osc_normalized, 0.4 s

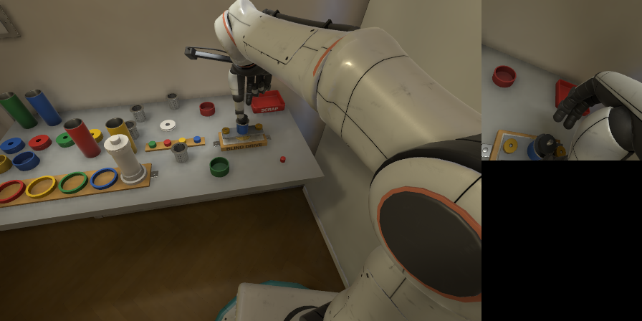R 608 216 145, 0 0 -100, 100 -9 0, 55, tips 22 28 176, 34 105 178, 9 105 178, -14 58 94, -30 56 84. Base. Camera 19 165 556, 66 6 -74, 10 -100 0

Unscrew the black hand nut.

[-0.002, -0.002, -0.030, 0.000, 0.000, 0.000, 0.21, 0.000, 0.013, -0.001, 0.000, -0.009, 0.000, 0.000, -0.009, 0.000, 0.000, 0.000, 0.000, 0.000, 0.000, 0.000, 0.000, 0.000, 0.000]
